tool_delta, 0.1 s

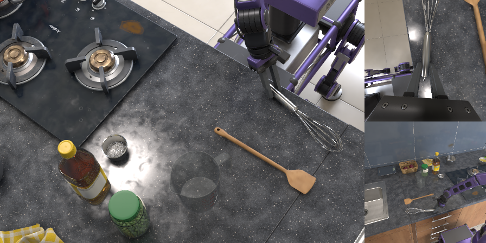R 119 1355 789, 23 92 -32, -79 -2 -62, 20. Camera 2243, -9 88 46, 100 10 0

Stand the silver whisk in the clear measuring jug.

R505508488495499496480
